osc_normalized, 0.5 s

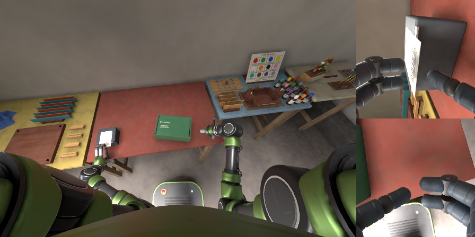R 459 -209 113, 34 -4 -94, -12 -99 0, 10, tips 0 -14 130, 12 13 131, -12 14 131. L 392 466 76, 97 13 -20, -20 -3 -98, 24, tips 0 21 129, 12 -20 130, -12 -20 131. Base. Camera 100 -1 881, 52 -1 -85, -2 -100 0

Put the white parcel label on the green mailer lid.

[0.000, 0.002, 0.000, 0.000, 0.000, 0.000, 0.83, 0.000, 0.000, 0.000, 0.000, 0.000, 0.000, 0.000, 0.000, 0.000, 0.045, 0.007, -0.006, 0.000, 0.001, 0.007, 0.87, 0.000, -0.042, -0.001, 0.000, 0.045, -0.001, 0.000, 0.044, -0.001, 0.000, 0.000, 0.000]
